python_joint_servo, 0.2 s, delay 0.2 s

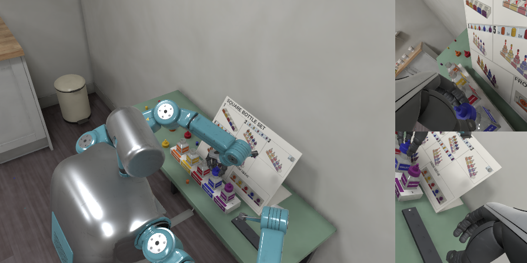R joints 126 88 -86 125 96 -76 17, 439 -341 153, -1 0 -100, 92 39 -1, 25, tips 15 27 124, 24 67 125, 6 66 125. L joints 131 -17 -110 63 115 -115 160, 476 -28 121, 0 0 -100, 0 -100 0, 25, tips 15 -26 124, 24 -66 126, 6 -67 125. Torso joints 198. Base. Camera -148 -657 1092, 47 58 -66, 81 -59 6
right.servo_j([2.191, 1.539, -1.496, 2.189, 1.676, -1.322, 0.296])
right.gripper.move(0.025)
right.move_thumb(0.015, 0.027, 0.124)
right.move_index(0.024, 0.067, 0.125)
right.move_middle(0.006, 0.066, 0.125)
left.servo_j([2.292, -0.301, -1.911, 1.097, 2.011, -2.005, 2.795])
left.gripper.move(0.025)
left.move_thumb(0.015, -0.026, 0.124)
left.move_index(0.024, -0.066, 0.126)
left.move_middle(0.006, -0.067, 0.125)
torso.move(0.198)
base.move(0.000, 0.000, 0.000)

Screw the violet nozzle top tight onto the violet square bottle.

right.move_thumb(0.015, 0.027, 0.125)
right.move_middle(0.006, 0.067, 0.125)
left.servo_j([2.270, -0.302, -1.913, 1.099, 1.995, -1.997, 2.803])
left.gripper.move(0.010)
left.move_thumb(0.017, -0.048, 0.117)
left.move_index(0.022, -0.052, 0.121)
left.move_middle(0.006, -0.058, 0.121)
